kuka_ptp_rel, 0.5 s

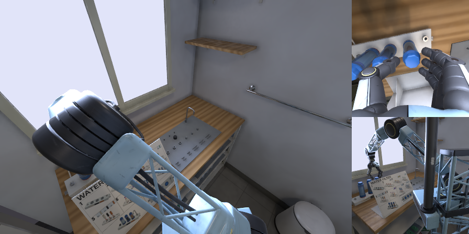R joints -69 43 -34 80 19 66 100, 576 556 1019, 3 -8 -100, 42 -90 9, 56, tips 0 -39 176, 30 36 178, 0 40 178, -30 36 178. Torso joints 476. Base. Camera 25 195 1637, 76 -8 -64, -10 -99 0

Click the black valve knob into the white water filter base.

PTP_REL {A1 -0.02, A2 -1.68, A3 -0.43, A4 -2.08, A5 -1.07, A6 3.50, A7 0.61}
GRIP(52.6)
SET_index({index_x 0.0, index_y 1.0, index_z 0.5})
SET_middle({middle_x 0.0, middle_y -2.9, middle_z -0.1})
